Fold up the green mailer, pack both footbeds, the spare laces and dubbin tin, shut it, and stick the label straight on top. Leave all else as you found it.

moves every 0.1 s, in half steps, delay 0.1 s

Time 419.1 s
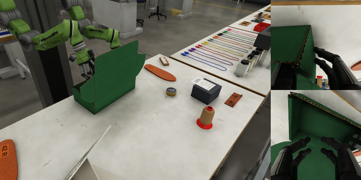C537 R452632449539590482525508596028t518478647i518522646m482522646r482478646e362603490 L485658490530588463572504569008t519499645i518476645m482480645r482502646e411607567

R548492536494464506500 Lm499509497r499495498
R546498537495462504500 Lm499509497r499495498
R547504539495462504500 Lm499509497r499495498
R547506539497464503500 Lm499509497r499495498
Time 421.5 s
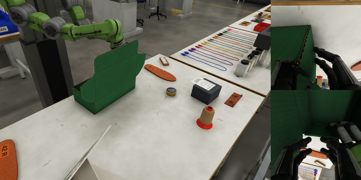C537 R494637483535593511426521563020t518482647i518519646m482519646r482482647e396585491 L486658491530588463572504569008t519500645i518476645m482480645r482502646e411607567

R497512499t500505500i500495500m500496500r500505500 Lm499509497r499495498
R496512501t500505500i500495500m500496500r500505500 Lm499509497r499495498
R496516501t500505500i500495500m500496500r500505500 Lm499509497r499495498
R496522501t500505500i500496500m500496500r500505500 Lm499509497r499495498
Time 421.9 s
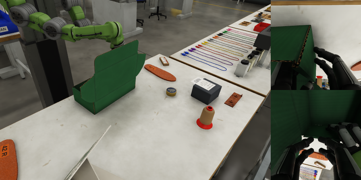C537 R495640483535593510426521563009t518488647i518513646m482515646r482487647e396586491 L486658491530588463572504569008t519500645i518476645m482480645r482502646e411607567

R496530499t500505500i500497501m500496500r500505500 Lm499509497r499495498
R497540499t500505500i500499502m500496500r500505500 Lm499509497r499495498
R496548499m500495500r500505500 Lm499509497r499495497
R494558502i500500502 Lm499508497r499494497
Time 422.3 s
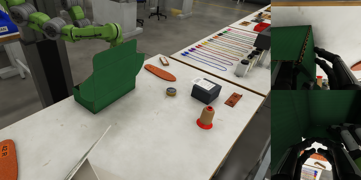C537 R495641483536593510426522563000t518494646i518506644m482511646r482493647e397586491 L485658491530588463572504569008t519500645i518476645m482481645r482503647e411607567

R494564502m500495500 Lm499508497r499493497
R492572503 Lr499493497
R492574501 Lm499507498r499493497
Lm499507498r499492496
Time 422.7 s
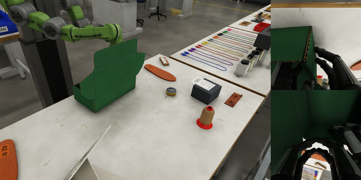C537 R495642483538592508427525563000t517495646i518506644m482508647r482494647e397586491 L485657491531588463572504569009t519501645i518476645m482483644r482505648e411607566

Rt502500500i500503502m500496498r500504498 Lm499506498r499492496
Rt502513493i500485493m500476487r500524486
Rt502523486i500472483m500464475r500536474 Lm499506498r499493497
R490548501t501516491i500478488m500472481r500528481 Lt500499499m500503499r500497499
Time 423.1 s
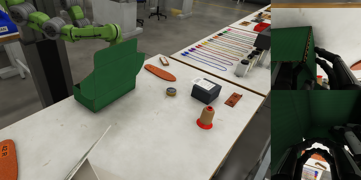C537 R495642483538592508427525563000t517495644i518506643m482506647r482495647e397586491 L485657491531588463572504569009t519501645i518476645m482483645r482504648e411607566

R489516504t501498499i500498499m500494494r500505494 Lt500501500m500500501r500501500
R487486500t501481503i500518504m500517500r500482500 Li500499500m500499500r500502500
R485458494t501478503i500523505m500522501r500477501 L501500497t500502500i500498500m500499500r500503500
R478446484505510502500t501481502i500522504 L495496498t500503500i500497500m500499499r500503500
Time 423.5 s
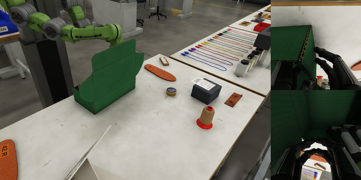C537 R494642483535593509426522563000t517490644i518506642m482507644r482493644e396587491 L486658490530588463572504569010t519502645i518476645m482481646r482505648e411608567

R461460479506524504500m500512501 L489494498t500504500i500495500m500497500r500504500
R452478476508532506500t501496500 L489492498t500516501i500489501m500489501r500514500
R450486472509536508500t500499500 L492492496t500521501i500484501m500483501r500520499
R454490471507536508500e479516494 L497476497t500519501m500486501r500518499
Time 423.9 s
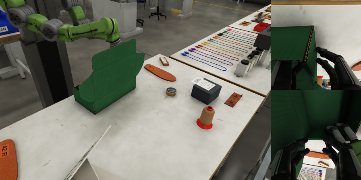C537 R488634479534594508434518573040t518471646i518528646m482527647r482473647e392588490 L485657490530588463572504569022t519509646i518470645m482477645r482510647e411607567

R454494471507536508500t500501500e481518494 L499452498i500493500
R454494471507536508500 L498434501i500499501m500499501
R452492472507538508500 L498430501i500502501m500502501
R449494475505538509500 L497434503503498503500i500504500
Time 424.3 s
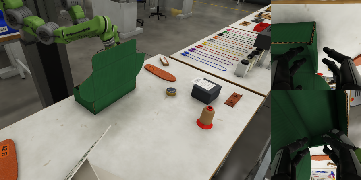C537 R480632473531595505455511588040t518472646i518527646m482527646r482473647e387591489 L484649489530588463572504569053t519527647i518458646m482464646r482528647e411606566

R447498474504536507500m500504501 L498440505509496508500i500505500m500503500
R449504473504536507500 L500450506516492516500i500505500
R451506474504536507500m500509502 L499462509522490520500i500505500
R456500469502536506500m500504500 L495476516525488523500i500505500
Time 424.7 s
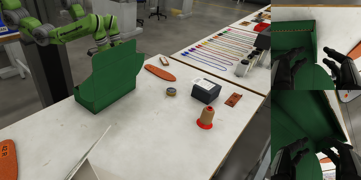C537 R470631467528596501479505598040t518472646i518528646m482526646r482473647e382594488 L484638491527591469570503571048t519527647i518463647m482468647r482528647e414601563

R454502471502536506500m500501500 L496478518526490521500i500505500m500501500
R454502471503538503500m500499499 L496482514520492514500i500505500m500502500
R454502471503538503500m500499500 L496490508i500505500m500504500
R452504472504536505500 Lm500504500
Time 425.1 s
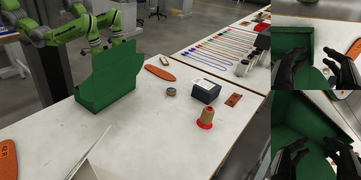C537 R461631460525597496505502600040t518472646i518528646m482529647r482473647e377596487 L483634494517598485565500576043t519527647i518469647m482468647r482528647e421595556

R454502471502536506500
R454502471501538504500
R456504471503538501500
R456504469503538501500
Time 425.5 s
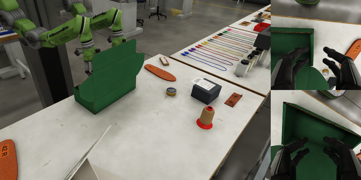C537 R452632454521597492531501595040t518472646i518528646m482528647r482473647e372598487 L483634495516598487565500576040t519527647i518472647m482472647r482528647e421594556

R454504471501536502500
R454502471501536502500
R456502471501536502500
R468502479501528502500
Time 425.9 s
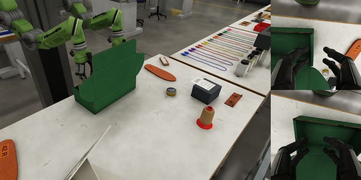C537 R443633448518598488555500584040t518472646i518528646m482528647r482473647e367600487 L483634495516598487565500576040t519527647i518472647m482472647r482528647e421594556

R484502491
R496500499
hold
hold
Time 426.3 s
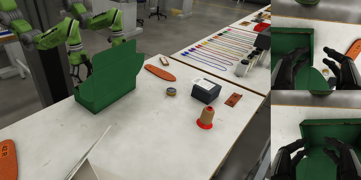C537 R439633445516598487565500576040t518472646i518528646m482528647r482473647e366601486 L483634495516598487565500576040t519527647i518472647m482472647r482528647e421594556

hold
hold
L497498503
hold
hold
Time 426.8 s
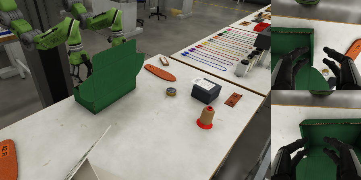C537 R439633445516598487565500576040t518472646i518528646m482528647r482473647e366600486 L483634495516598487565500576040t519527647i518472647m482472647r482528647e421594556

R453502497500502500500 L529498536504502505500t500501500i500499500
R405506494503506501500 L562498572507504508500t500507500i500494500m500494500r500506500
R380508494503506501500 L580498591507506508500t500512500i500488500m500488500r500511500
R380506494503506503500 L578498592507506508500t500516500i500484500m500483500r500516500
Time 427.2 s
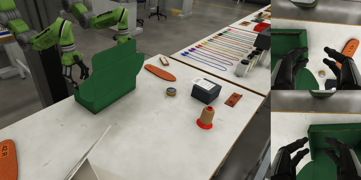C537 R427634444515598487567500575040t518472646i518528646m482528647r482473647e359602488 L491634504512599489566501575046t519531647i518469647m482470647r482531647e424593556

R382506494501506504500 L579500589509506508500t500517500i500482500m500482500r500518500
R390508493501506504500 L583504584509506508500t500517500i500483500m500483500r500518500
R429506497501504504500 L592512570509504508500
R472502499 L600518557508504506500
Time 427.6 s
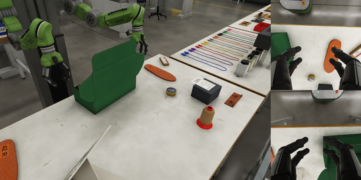C537 R404635442514598488569499572040t518472646i518528646m482528647r482473647e344605495 L507634522505600494569501572087t519552647i518449647m482449647r482551647e435590558

L605522549510504505500
L601524542508506506500
L564514527505504502500
L523502511
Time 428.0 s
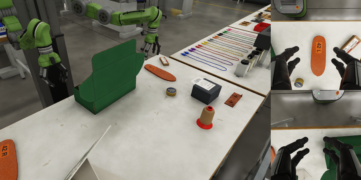C537 R404635442513598488570500572040t518472646i518528646m482528647r482473647e342605496 L528640532498600499572502570094t519556647i518445647m482445647r482555647e454585556

hold
hold
hold
hold
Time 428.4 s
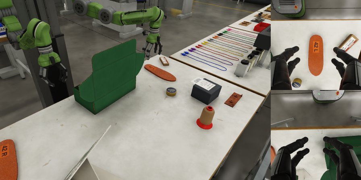C537 R403635442513598488570500572040t518472646i518528646m482528647r482473647e342605496 L529639533499600500572501570094t519556647i518445647m482445647r482555647e456584556

L501502497
R499500498 L501502497
hold
R498500501
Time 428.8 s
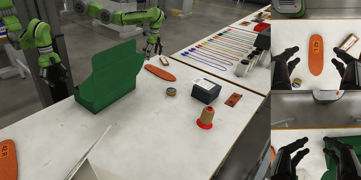C537 R403635442512598488570500572040t518472646i518528646m482528647r482473647e342605496 L529640532499600500572501570094t519556647i518445647m482445647r482555647e456584556

hold
hold
L513526483500498500500
L529552467
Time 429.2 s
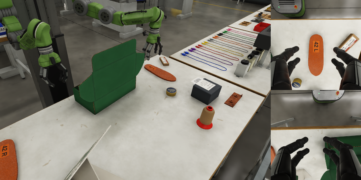C537 R403636442512598488570500572040t518472646i518528646m482528647r482473647e342605496 L529640532500600500572501570094t519556647i518445647m482445647r482555647e456584556

L533564461500498500500
L531562466
L519558476
L508550487
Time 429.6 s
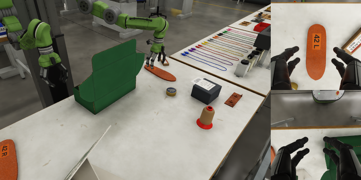C537 R404636442512598488570500572040t518472646i518528646m482528647r482473647e342605496 L536653525498600500571501571094t519556647i518445647m482445647r482555647e464583551

L501546496
L497544499
L498528501
hold
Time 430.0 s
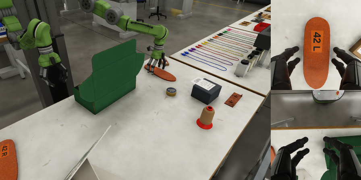C537 R403635442512598488570500572040t518472646i518528646m482528647r482473647e342605496 L537663524499600500571501570094t519556647i518445647m482445647r482555647e467583550

hold
hold
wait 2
L496498501
L494496502
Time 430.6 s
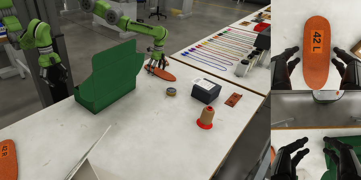C537 R404636442512598488570500572040t518472646i518528646m482528647r482473647e342605496 L537663524499600500571501571094t519556647i518445647m482445647r482555647e467583550

hold
hold
hold
L498498501t500493500i500504500m500504500r500495500
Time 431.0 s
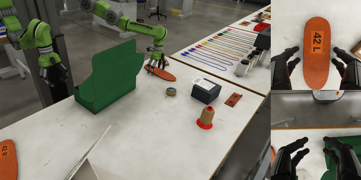C537 R404636442512598488570500572040t518472646i518528646m482528647r482473647e342605496 L537663524499600500571501571094t519556647i518445647m482445647r482555647e466584550

Lt500487500i500510500m500510500r500489500
Lt500487500i500511500m500511500r500488500
Li500511500m500511500r500488500
Li500511500m500500499r500488500
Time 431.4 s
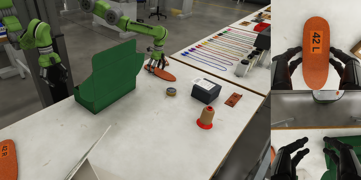C537 R404636442512598488570500572040t518472646i518528646m482528647r482473647e342605496 L537663524499600500571501571073t519544647i518454647m482453647r482547647e466584550

Lt500508500i500501500r500499500
Lt500501500i500509499m500510500r500490500
Lt500494499i500519497m500521498r500480498
Lt500486499i500526496m500527497r500473496
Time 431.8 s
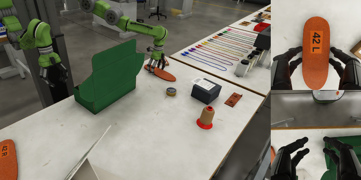C537 R404636442512598488570500572040t518472646i518528646m482528647r482473647e342605496 L537663524499600500571501571073t519547647i518457647m482454647r482546647e466584550

Li500523496
L496478501r500472496
L496442501r500473496
L498412501500498500500
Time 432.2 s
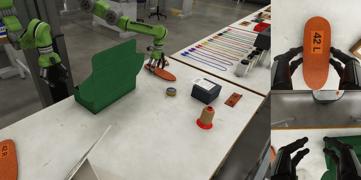C537 R404636442512598488570500572040t518472646i518528646m482528647r482473647e342605496 L537661524499600500571501571069t519544647i518459646m482456646r482546647e466584550

L498400501e498480501
L494404500500500500500
L489412499500502500500
L472432499501510502500
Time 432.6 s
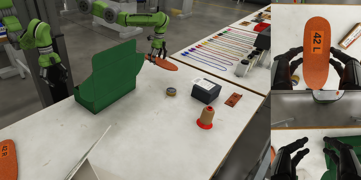C537 R403636442512598488570500572040t518472646i518528646m482528647r482473647e342605496 L537642524500600500571500571069t519544647i518459646m482456646r482546647e464581551

L446460497501524502500
L424484494501534502500
L413496494501538502500
L411498494501540502500
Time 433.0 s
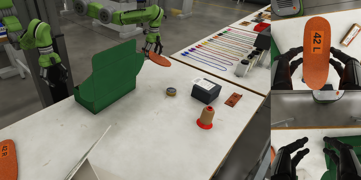C537 R404636442512598488570500572040t518472646i518528646m482528647r482473647e342605496 L526635523501600500582500558069t519544647i518459646m482456646r482546647e456582552

L411500494501540502500
L417500486501538502500
L424500469501538502500
L433500453501540504500
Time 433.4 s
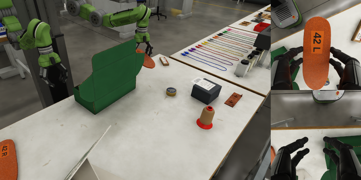C537 R403636442512598488570500572040t518472646i518528646m482528647r482473647e342605496 L509635521501600500594499534069t519544647i518459646m482456646r482546647e442588554

L439500438501540504500
L443500433501538502500
L443498431498538501500
L443498431498538501500
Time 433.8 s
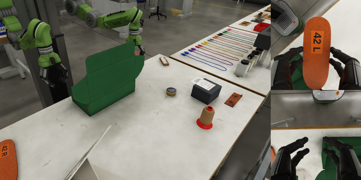C537 R404636442512598488570500572040t518472646i518528646m482528647r482473647e342605496 L497635508500600501600500507069t519544647i518460646m482456647r482546647e436590551

R496498501 L443498433498538501500
L445498432500538500500
L445498432501538502500
Re502498499 L445500432501538502500e491506467
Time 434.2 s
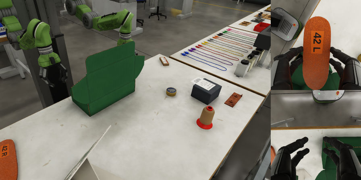C537 R403635442512598488570500572040t518472646i518528646m482528647r482473647e342605496 L486635494500600501598500480069t519544647i518460646m482456647r482546647e432590546

L445500432498538501500
L445498430498538501500
L445496432498536501500
L443498433498536501500
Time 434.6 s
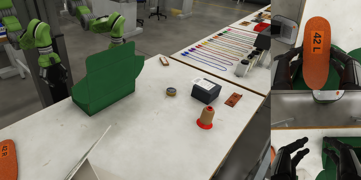C537 R403636442512598488570500572040t518472646i518528646m482528647r482473647e342604496 L475635479500600501589501454069t519544647i518460646m482456647r482546647e430590540

L444498435498538501500
L457498447498530501500
L478498474
L494498496498504501500
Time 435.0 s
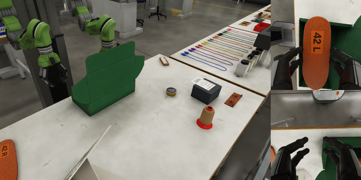C537 R403636442512598488570500572040t518472646i518528646m482528647r482473647e342604496 L466635467500600501576501435069t519544647i518460646m482456647r482546647e428589532

hold
hold
L501520485500504500500
L504542467500510500500
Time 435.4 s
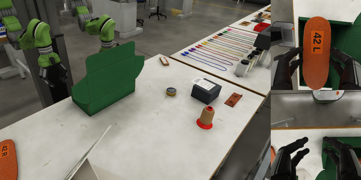C537 R403635442512598488570500572040t518472646i518528646m482528647r482473647e342604496 L466635467500600500575500434069t519544647i518460646m482456647r482546647e428589532

L504556463500512500500
L503556472499510498500
L502558487
L499560498
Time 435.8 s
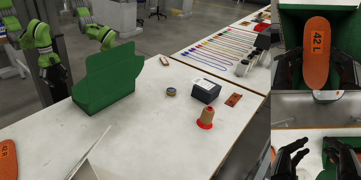C537 R403636441512598488570500572040t518472646i518528646m482528647r482473647e342604496 L466646459500600501570501429069t519544647i518460646m482456647r482546647e430591527

L499560504
L499556504
L501546502
L500536500
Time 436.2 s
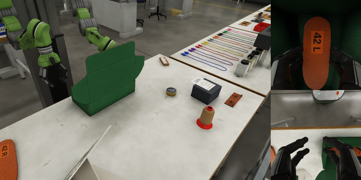C537 R403635442513598488570500572040t518472646i518528646m482528647r482473647e342604496 L466659460500600501570501429069t519544647i518460646m482456647r482546647e430595527

L498518501
hold
L499498503
hold
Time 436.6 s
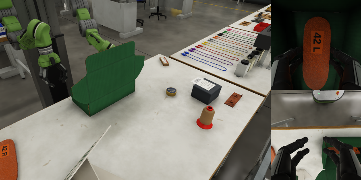C537 R403636442512598488570500572040t518472646i518528646m482528647r482473647e342604496 L467662459500600501570500429069t519544647i518460646m482456646r482546647e430596527

Lt500492499i500517498m500518498r500479498
Lt500497500i500506500m500506500r500493500
Lt500501500i500499500m500499500r500501500
Lt500501500i500499500m500499500r500501500
Lt500502500i500498500m500498500r500501500
Lt500502500i500498500m500498500r500502500
Lt500505500i500494500m500495500r500504500
Lt500503500i500493500m500496500r500504500
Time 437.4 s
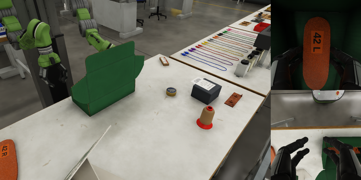C537 R403636442512598488570500572040t518472646i518528646m482528647r482473647e342604496 L467662459500600501570500429074t519547647i518457647m482453647r482549647e430596527

Lr500502500
Lr500499500
L499494503
L499462503
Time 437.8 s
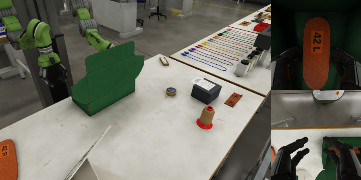C537 R403636442512598488570500572040t518472646i518528646m482528647r482473647e342604496 L467662459500600501570500429083t519550647i518450647m482450647r482552647e430596527

L499428503
L496410506
L491410511
L488408515
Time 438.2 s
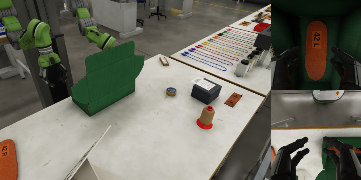C537 R403636442512598488570500572040t518472646i518528646m482528647r482473647e342604496 L466651460501600500570500429084t519550647i518450647m482450647r482551647e429594528

L486414515
L489446510
L496478506
hold
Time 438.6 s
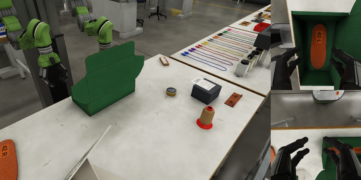C537 R403636442513598488570500572040t518472646i518528646m482528647r482473647e342604496 L464635462501600500570499429084t519550647i518450647m482450647r482551647e428589529

hold
hold
hold
hold
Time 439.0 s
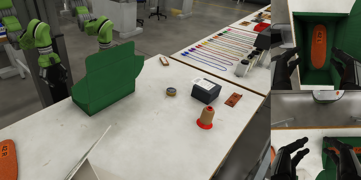C537 R403636442512598488570500572040t518472646i518528646m482528647r482473647e342604496 L464635462500600501570500429084t519550647i518450647m482450647r482551647e428588528

hold
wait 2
Rt500494500i500506500m500505500r500494500 L513498519500486500500
Rt500489500i500511500m500511500r500488500 L527498535498470501500
Rt500484500i500516500m500516500r500483500 L536500545497462499500
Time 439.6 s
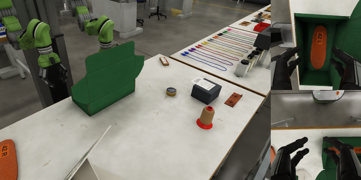C537 R403636442512598488570500572045t518469646i518530646m482530647r482470647e342604496 L466635464500600501575500434084t519550647i518450647m482450647r482551647e429588529

Rt500483500i500518500m500518500r500481500 L536498545499464498500
Rt500482500i500519500m500519500r500481500 L536498543499464498500
Rt500486500i500515500m500515500r500485500 L535498541500464500500
L535500541500462500500
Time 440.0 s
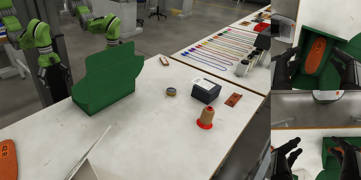C537 R403636442513598488570500572088t518448647i518552647m482551647r482448647e342604496 L473635473501600499590499455084t519550647i518450647m482450647r482551647e430589535

L536498543499462498500
L534500543499464498500
Re502498499 L536498543499464498500e510508518
L536498543499464498500
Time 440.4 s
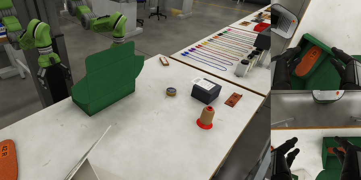C537 R403636442512598488570500572099t518442647i518557647m482557647r482442647e342604496 L481635481501600499598498480084t519550647i518450647m482450647r482551647e432589539

L536498543497462499500
L533498542498462501500
L533500542500464500500
L535498541499464498500
